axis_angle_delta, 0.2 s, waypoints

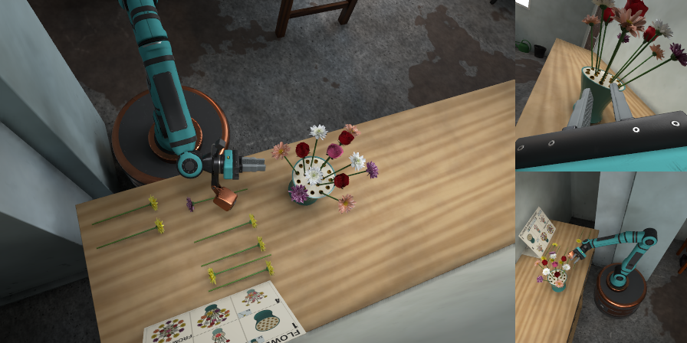R 538 133 985, 49 87 1, 70 -40 59, 28. Base. Camera 832 -184 1968, -26 28 -92, 51 85 11

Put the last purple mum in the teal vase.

position: -1.0 -2.6 -1.3; rotation: -0.51 -0.76 0.40 22.5
base: 0.0 0.0 0.0
